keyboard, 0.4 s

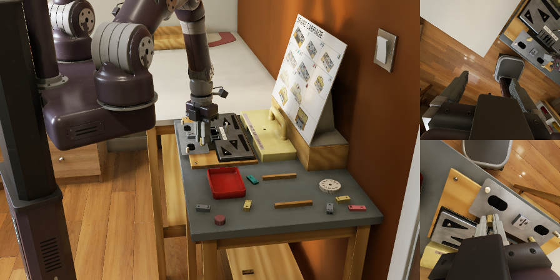R -32 644 1305, 0 100 0, -77 0 64, 15. L -233 408 1529, 0 100 0, 52 0 -85, 94. Base. Camera 688, -1 45 90, 100 1 0

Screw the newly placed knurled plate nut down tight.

R> f1 e38 x6
